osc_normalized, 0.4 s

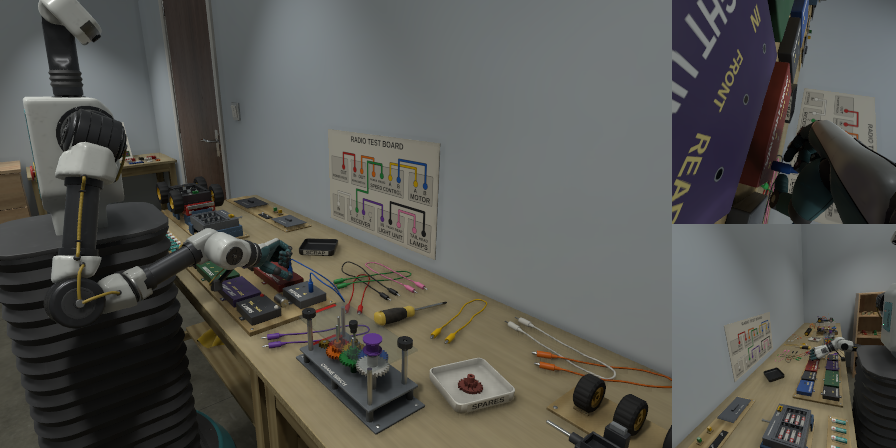R 417 -267 48, 75 -35 -57, 46 88 7, 8, tips 17 30 106, 18 64 108, 6 43 74, -10 40 65, -21 39 60. Base. Camera -92 -1241 533, 53 79 -31, 83 -56 -3

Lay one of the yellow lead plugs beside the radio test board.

[-0.091, 0.064, 0.189, -0.009, 0.039, 0.140, 0.83, 0.000, 0.000, 0.000, 0.000, 0.000, 0.000, 0.000, 0.000, 0.000, 0.000, 0.000, 0.000, 0.000, 0.000, 0.000, 0.000, 0.000, 0.000]
